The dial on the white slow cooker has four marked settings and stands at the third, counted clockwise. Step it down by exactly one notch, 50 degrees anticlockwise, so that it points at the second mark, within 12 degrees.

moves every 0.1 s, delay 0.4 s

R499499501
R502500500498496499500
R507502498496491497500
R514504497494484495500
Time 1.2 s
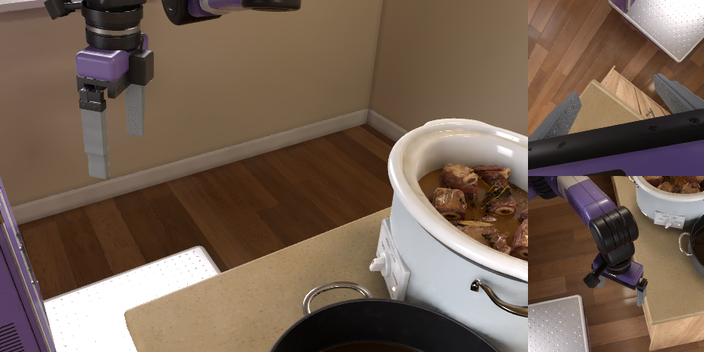C534 R451589396489599497516505599110e503547465

R519506496491477494490
R522507495489474495500
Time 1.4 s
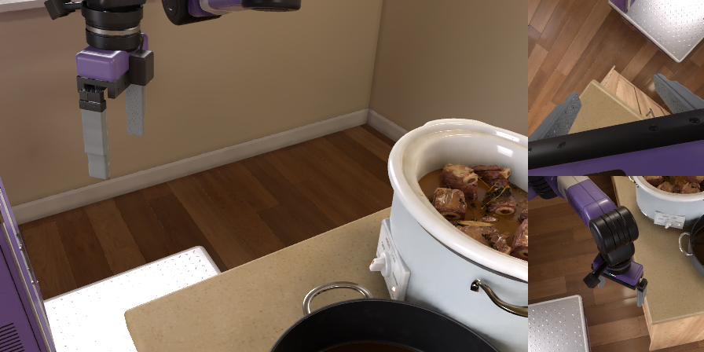C534 R451590395489599497515505599110e503547465

R523507495489473496481
R524508495489472497500
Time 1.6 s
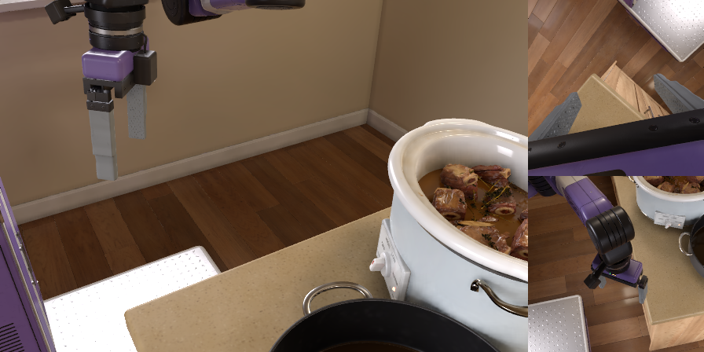C534 R453590395493599492506508599110e505546466

R525508495489472498492
R526509495488473499500
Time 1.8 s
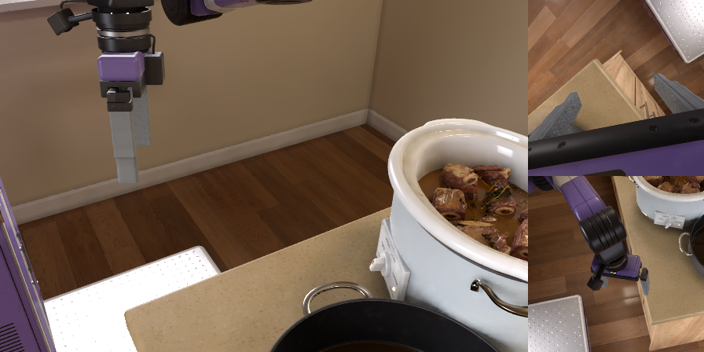C534 R458592394500599484488516598101e509545469

R526509495488473500492
R527509495488473500500e510505506
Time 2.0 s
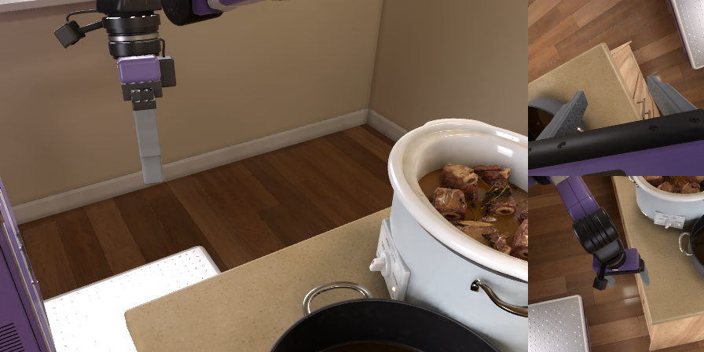C534 R462594393505597478473523594091e512544472

R528510496489472501491e508506504
R529511496488472501500
